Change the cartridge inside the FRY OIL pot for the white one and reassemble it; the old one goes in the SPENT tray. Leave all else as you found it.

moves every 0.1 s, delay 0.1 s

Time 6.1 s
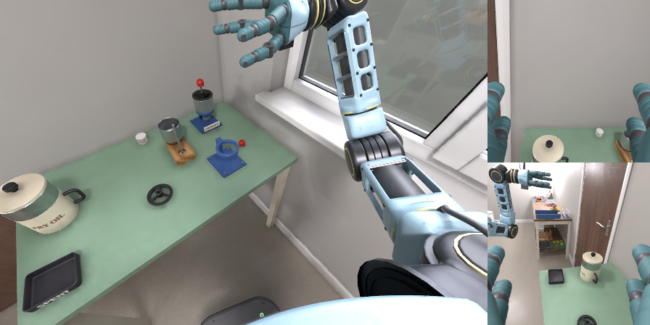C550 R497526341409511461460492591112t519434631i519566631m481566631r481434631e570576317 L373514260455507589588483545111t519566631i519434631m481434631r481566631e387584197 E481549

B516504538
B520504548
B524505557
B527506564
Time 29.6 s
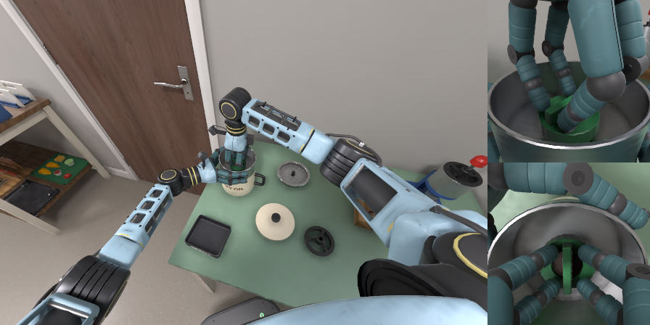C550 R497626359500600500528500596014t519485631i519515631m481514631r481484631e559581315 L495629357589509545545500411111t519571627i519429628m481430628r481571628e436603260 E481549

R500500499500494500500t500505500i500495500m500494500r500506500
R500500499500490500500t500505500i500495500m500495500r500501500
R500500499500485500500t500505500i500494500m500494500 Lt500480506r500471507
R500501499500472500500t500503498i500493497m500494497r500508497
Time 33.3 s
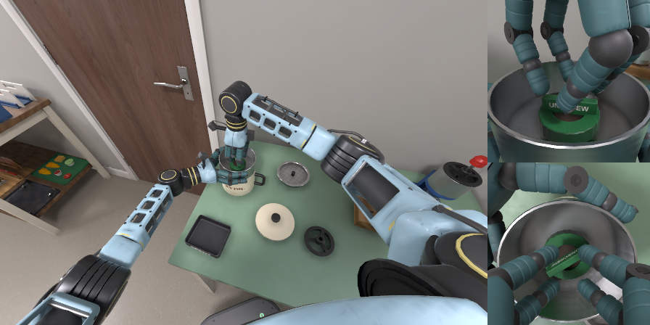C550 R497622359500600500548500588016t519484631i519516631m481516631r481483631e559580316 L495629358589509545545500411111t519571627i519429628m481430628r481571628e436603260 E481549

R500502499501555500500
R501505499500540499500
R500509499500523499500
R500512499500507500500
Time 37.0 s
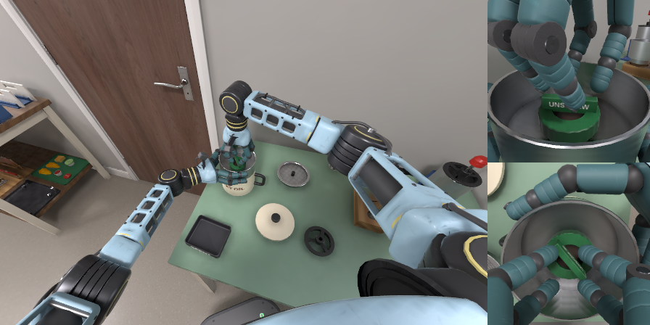C550 R497622358500600500412500547017t519483631i519516631m481516631r481483631e562575317 L495629358589509545545500411111t518571627i519429628m481430628r481571628e436602260 E481549

R500499499500572500500
R500500499500571500500e497506498
R499499499500571500500
R499500499500572500500
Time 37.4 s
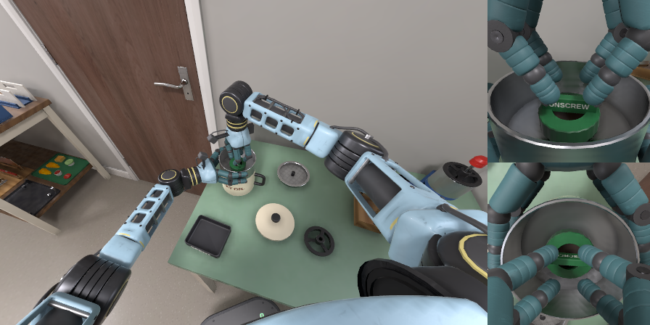C550 R497622359500600500475500597017t519483631i519516631m481516631r481484631e561577317 L495629358589509545545500411111t518571627i519429628m481430628r481571628e436602260 E481549

R500500499500572500500
R500500499500572500500
R500499499500571500500e495508497
R499501498500563499500
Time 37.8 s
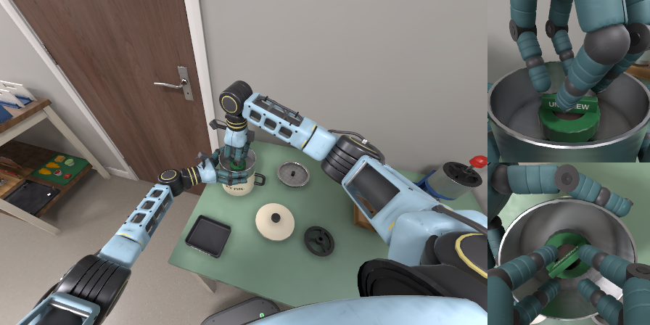C550 R497622359500600500546500589017t519483631i519516631m481516631r481484631e560579316 L495629358589509545545500411111t518571627i519429628m481430628r481571628e436602260 E481549

R500504498500549499500
R500508498501532499500
R500511499501516500500
R499511499501493500500
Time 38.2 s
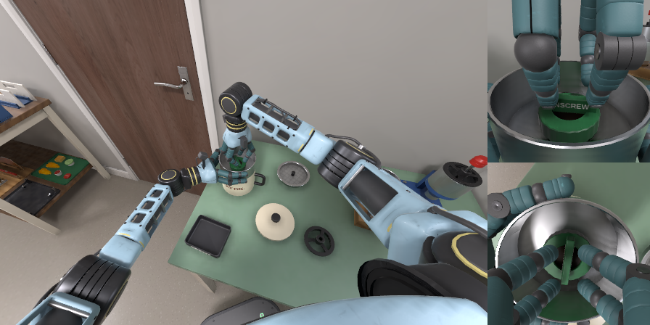C550 R497623358500600500591500542017t519483631i519516631m481516631r481484631e559583314 L495629358589509545545500411111t518571627i519429628m481430628r481571628e436602260 E481549

R500507499500466500500
R500503499500444500500
R500500499500433500500e505489505
R500500499500429500500 Lt500477507r500474507
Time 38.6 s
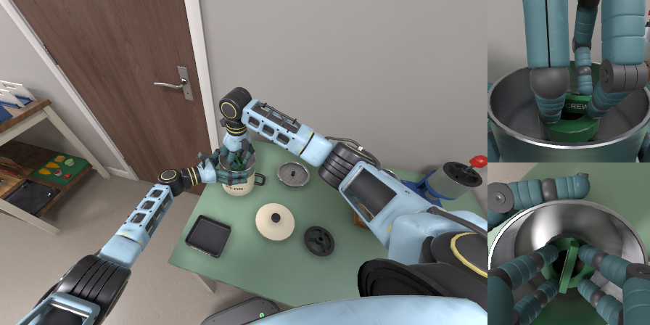C550 R497626358500600500568500573017t519483631i519516631m481516631r481483631e560581315 L495629358589509545545500411111t518571627i519429628m481430628r481571628e436602260 E481549

R500500499500428500500
R500500499500428500500
R500500499500428500500
R500500499500428500500
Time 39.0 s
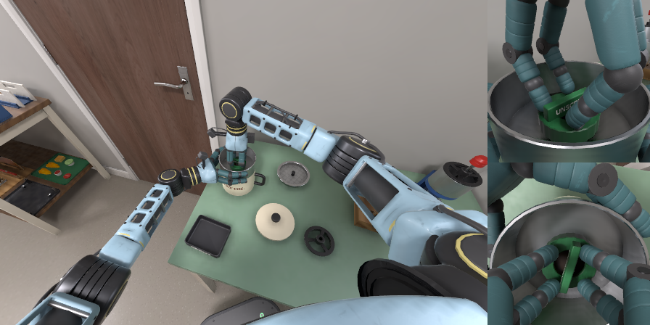C550 R497625358500600501492499600017t519483631i519517631m481516631r481484631e561578316 L495629358589509545545500411111t518571627i519429628m481430628r481571628e436602260 E481549

R500500499500428500500r500499500
R500500499500428500500e501489504
R500500499500428500500
R500499499500428500500
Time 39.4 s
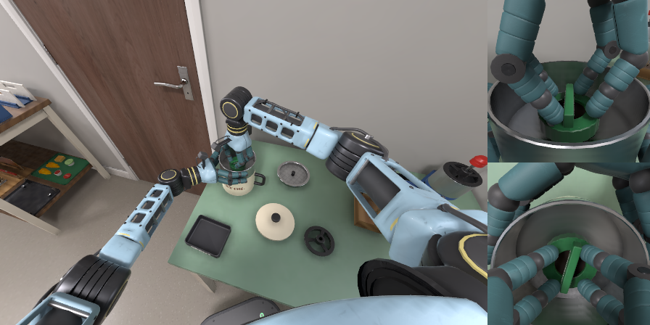C550 R497626358499600500420499560018t519483631i519518631m481516631r481484631e562575317 L495629358589509545545500411111t519571627i519429628m481430628r481571628e436602260 E481549

R500499499500428500500
R500499498500428499500i500498499
R500500498500428499500
R500500498500441500500
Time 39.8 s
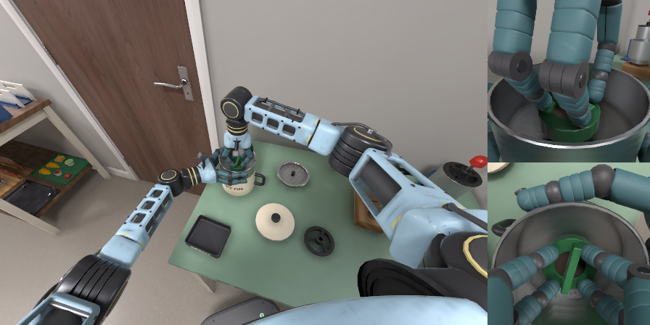C550 R497626358500600500402499481018t519483631i519518631m481516631r481483631e563573318 L495629357589508545545500411111t519571627i519429628m481430628r481571628e436602260 E481549

R500500499500463500500
Ri500497500r500501500
R500500499500495500500
hold
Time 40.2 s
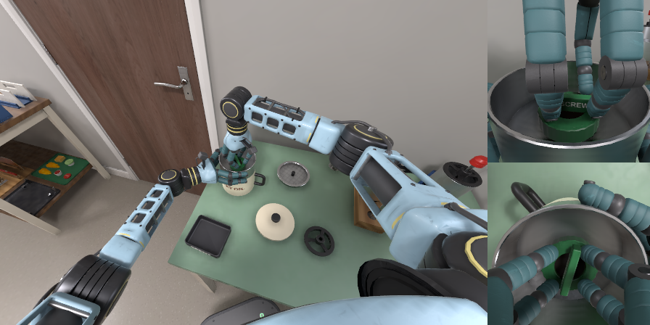C550 R497626358500600500418500442018t519483631i519518631m481516631r481483631e563573318 L495629358589509545545500411111t519571627i519429628m481430628r481571628e436602260 E481549

hold
R500495499500508500500i500497499
R500490499500516500500
R499487499500522500500
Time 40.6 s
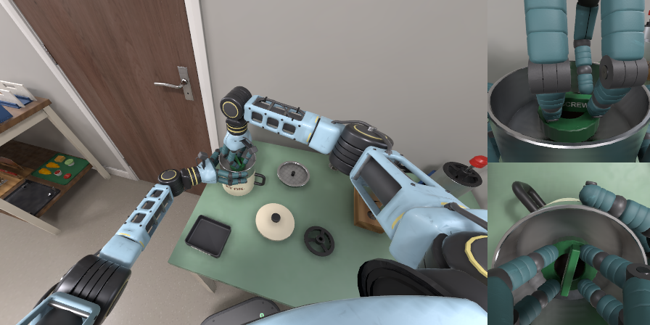C550 R497625358500600499416499445017t519483631i519516631m481516631r481484631e563573318 L495629358589508545545500411111t519571627i519429628m481430628r481571628e436602260 E481549

R500488499500527500500e499495502
R499492499500540500500i500501500 L500499498
R500496499500554500500
R500498499500565500500
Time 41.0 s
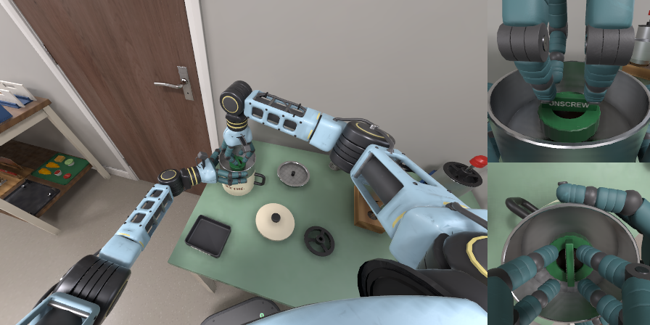C550 R497621358499600500402499479015t519483631i519515631m481516631r481484631e563572318 L495629357589509545545500411111t519571627i519429628m481430628r481571628e436603260 E481549

R500499499500570500500i500501500
R500499498500572499500
R500499498500572500500e496505499
R500500498500572500500 Lm500533507r500475507
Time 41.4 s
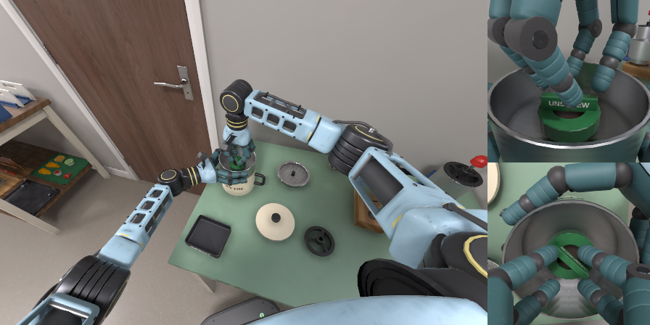C550 R497621358500600500417500556016t519483631i519516631m481516631r481484631e562574317 L495629357589509545545500411111t519571627i519429628m481430628r481571628e436603260 E481549

R500500499500572500500
R500500499500571500500
R500499499500571500500
R500499499501571500500
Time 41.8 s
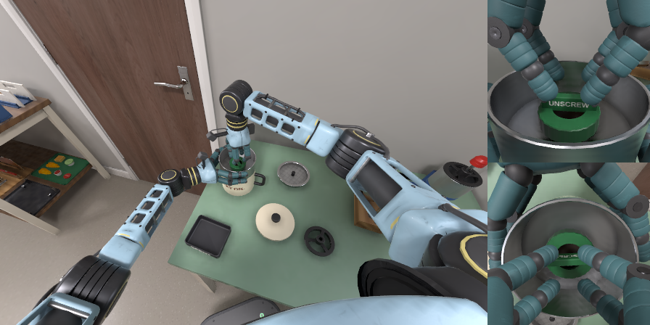C550 R497621358500600500485500599017t519483631i519516631m481516631r481484631e561577316 L495629357589509545545500411111t519571627i519429628m481430628r481571628e436603260 E481549

R500499498500572500500e495506498
R500500498500572500500
R500500499500570500500
R500503499500557499500
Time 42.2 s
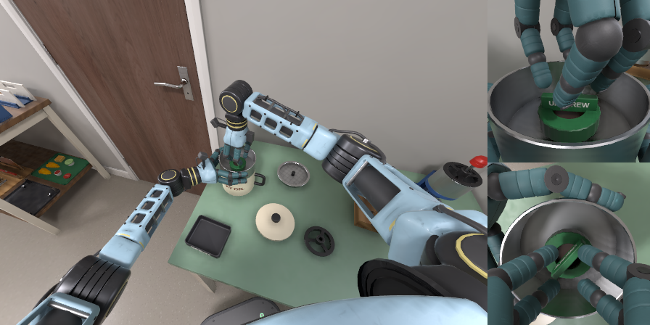C550 R497621358500600500564500577017t519483631i519516631m481516631r481484631e560580315 L495629357589508545545500411111t519571627i519429628m481430628r481571628e436603260 E481549

R499505499500541499500
R500510498500522500500
R500512498501510500500
R500509499
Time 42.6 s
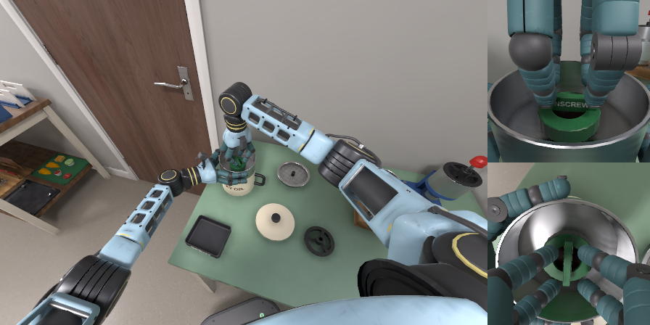C550 R497624358500600500591500541017t519483631i519516631m481516631r481484631e559582314 L495629357589508545545500411111t519571627i519429628m481430628r481571628e436603260 E481549

R500505499
hold
hold
hold
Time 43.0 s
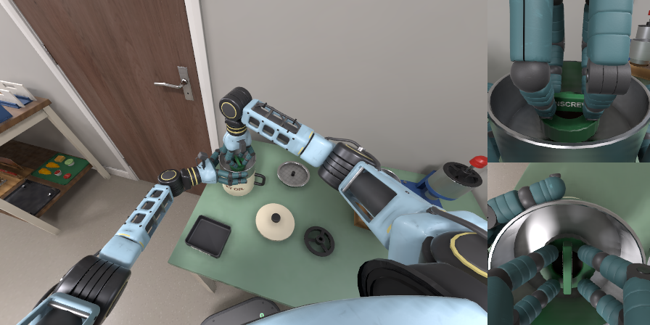C550 R497626358500600501592500540017t519483631i519516631m481516631r481484631e559583314 L495629357589508545545500411111t519571627i519429628m481430628r481571628e436603260 E481549

hold
R501500499
hold
Rt500501500
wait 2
R500500498500477500500t500505500i500496500m500496500r500504500
R500500498500454500500
R501500499500436500500t500505500m500496500r500504500e504489505 Lr500476507
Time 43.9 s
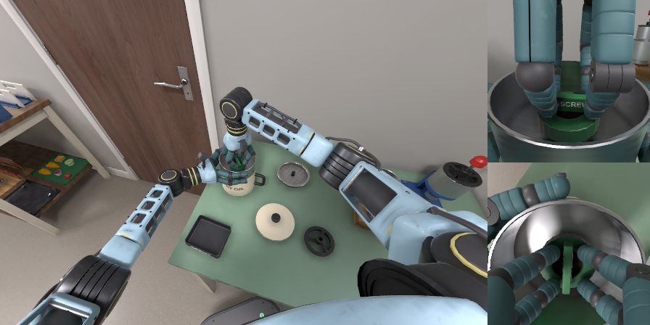C550 R497626358500600501582500558010t519487631i519514631m481514631r481485631e560582314 L495629357589508545545500411111t518571627i519429628m481430628r481571628e436603260 E481549

R501500499500431500500t500505500i500496500m500496500r500499500
R501500499500429500500t500505500i500501500m500496500r500499500
R500500499500432500500t500505500m500496500
R500500499500452500500t499500500m500496500
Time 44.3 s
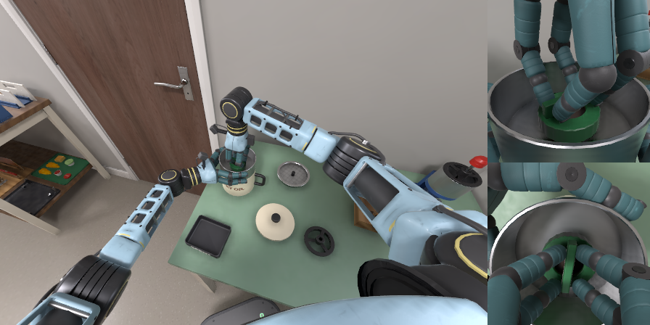C550 R498626358500600500524500597006t519492631i519514631m481510631r481485631e561579316 L495629357589508545545500411111t518571627i519429628m481430628r481571628e436603260 E481549

R500500499500474500500t500499500m500496500
Rm500495500
Rt500505498i500494498m500496498r500506498
Rt500512495i500483493m500485492r500517493
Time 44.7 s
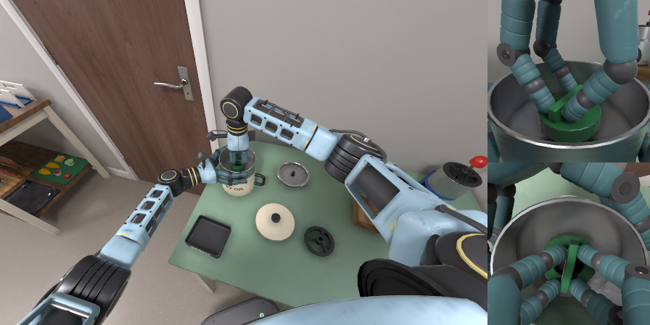C550 R498625358500600500492500600007t519492631i519515631m481507631r481484631e561578316 L495629357589508545545500411111t519571627i519429628m481430628r481571628e436603260 E481549

Rt500518491i500474487m500476485r500527487
R500495499t500518490i500473485m500475483r500527485 Lt500488504i500516505m500516505r500488504
R500487499r500525486 Lt500501500i500501500m500501500r500501500
R500476499m500475484 Lt500502499i500498499m500498499r500502499
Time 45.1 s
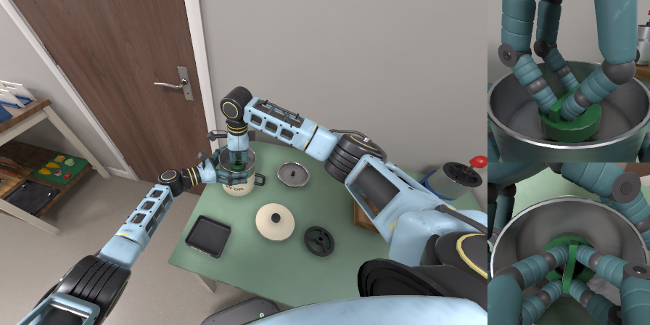C550 R498624358500600500492500600002t519494630i519513630m481506630r481488630e561578316 L495629357589509545545500411111t519572627i519428627m481429628r481572627e436603260 E481549

R500466499 Lt500504497i500496497m500496497r500504497
R499463498 L498494498
R499467498 L496486497
R499477498 L493474496i500496497m500496497r500503498
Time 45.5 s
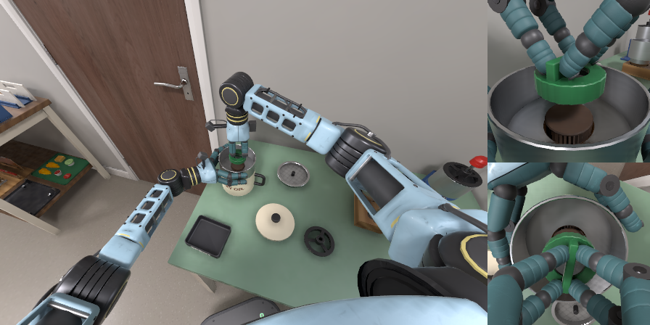C550 R498613358499600500492500600002t519494630i519513630m481506630r481488630e561574317 L495628357589509545545500411111t519576624i519425625m481426625r481575625e435603259 E481549

R500487499 L490464494t500502499i500496498m500495497r500504498
L489461493t500503499
L491466493t500503499
L494476495t500503499i500499499r500502499
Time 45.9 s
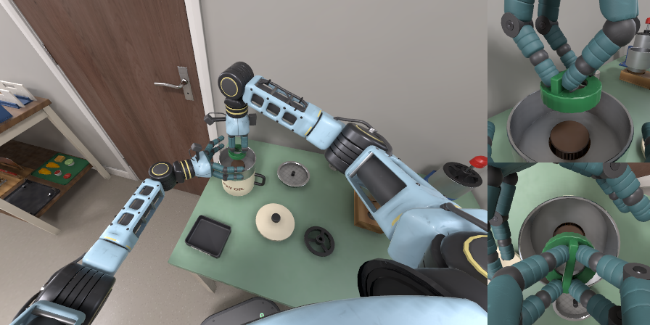C550 R498610358500600500492500600002t519494630i519513630m481506630r481488630e561573318 L492616356589509545545500411111t519578623i519421623m481421623r481579623e428604256 E481549

L497486497
L499494498m500499500
hold
hold
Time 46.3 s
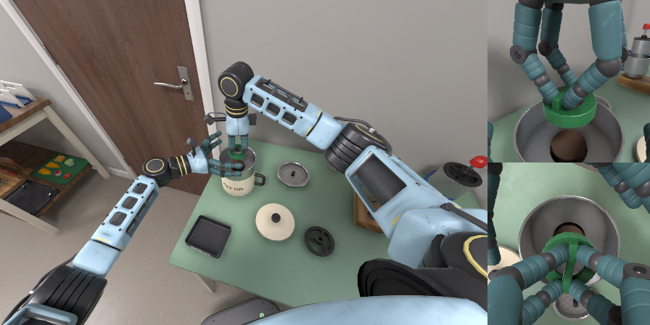C550 R498610358500600500492500600002t519494630i519513630m481506630r481488630e561573318 L491613355589509545545500411111t519580622i519421622m481420622r481580622e426603255 E481549

R503491497500502500500e502494502 L490497497500499501500e490498499
R508484495500506500500e509488503 L480495495499498502500
R520483490500516500500e525482502 L464492491498497504500
R534490484500527500500e540487497 L453489488497496505500
R547504478500537500500e552499489 L442487486496495506500
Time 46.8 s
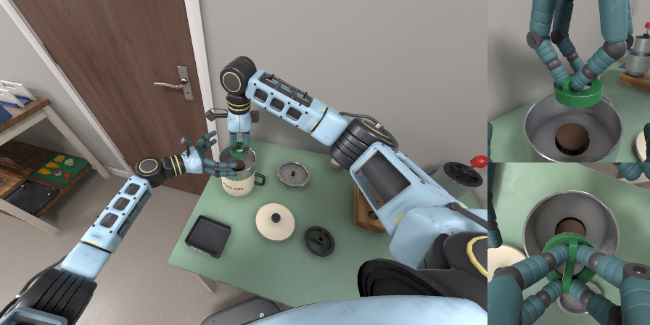C550 R501606356500600500502500600002t519494630i519513630m481506630r481488630e568568318 L484612354588512547547500412111t519580622i519421622m481420622r481580622e417602252 E481549

R555518474500543500500e557507482 L437486486496494507500
R558529473499545500500 L438486486496494507500
R558534473499545499500 L444487488496495506500
R557538474499544499500 L456490490497496505500
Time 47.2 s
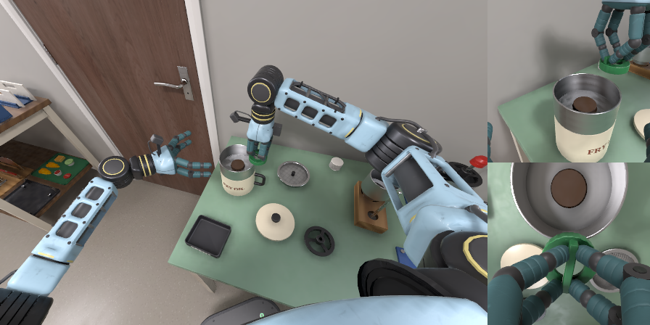C550 R519612349499600501549499587002t519494630i519513630m481506630r481488630e588571311 L463608349583521552553500415111t519580622i519421622m481420622r481580622e404598244 E481549

R556540474499543499500 L468493493498497503500
R554543475499542500500 L482495495
R552543476499541500500 L492498497
R549544477499539500500
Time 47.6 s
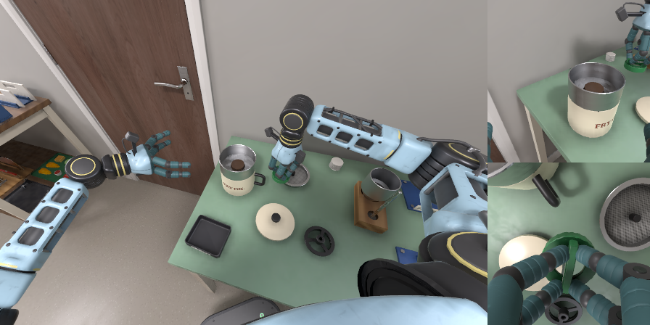C550 R538626341500600500585500553002t519494630i519513630m481506630r481488630e605571299 L452605347580525554556500417111t519580622i519421622m481420622r481580622e400596241 E481549

R546543479500536500500
R540541481500531500500
R534537484500526500500
R525533488500520500500
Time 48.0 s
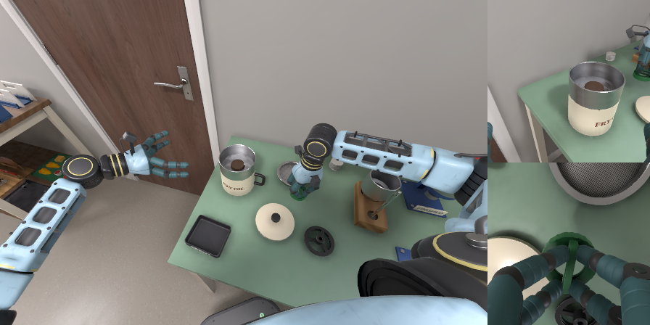C550 R553640335500600500599500515002t519494630i519513630m481506630r481488630e613567289 L452605347580525554556500417111t519580622i519421622m481420622r481580622e400596241 E481549

R518529491500514499500
R510524495500508499500
R504518497
R501511498500501500500
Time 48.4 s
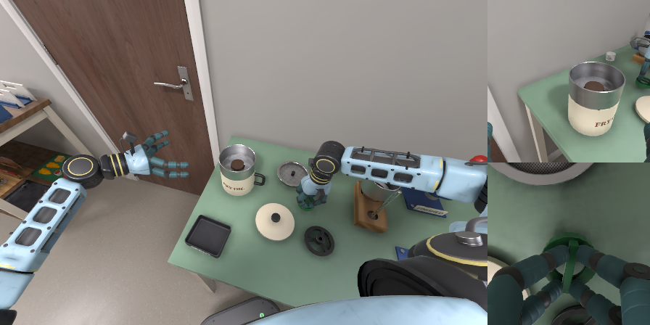C550 R559650332500600500600500499002t519494630i519513630m481506630r481488630e614568288 L452606348580525554556500417111t519580622i519421622m481420622r481580622e400596241 E481549

hold
hold
hold
hold
hold
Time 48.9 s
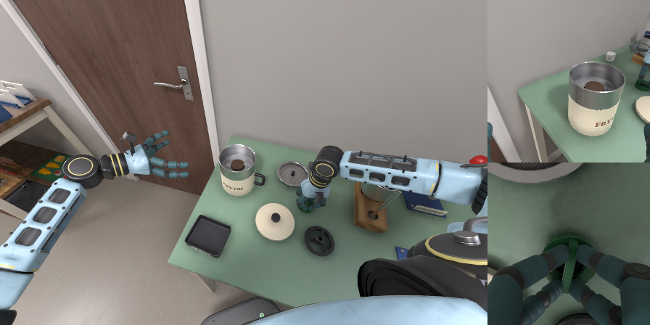C550 R559652332500600500600500498002t519494630i519513630m481506630r481488630e614568288 L452606347580525554556500417111t519580622i519421622m481420622r481580622e400596241 E481549

hold
hold
R499499500
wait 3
R500498498t500513493i500479490m500481489r500519491
Rt500504498i500493497m500493497r500507497
Rt500499500i500501500m500501500r500499500
R500498499t500497500i500503500m500503500r500497500
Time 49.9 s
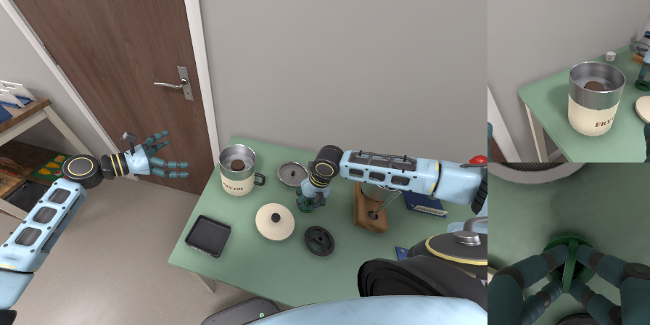C550 R559652332500600500600500498003t519494630i519513630m481507630r481487630e614568288 L452605347580525554556500417111t519580622i519421622m481420622r481580622e400596241 E481549

R500490499t500495500i500505500m500505500r500495500
R498480500t500480500i500518500m500520500r500482500
R490468503500496500500t500477500i500520500m500523500r500480500
R480461508500492500500t500482500i500513500m500518500r500487500
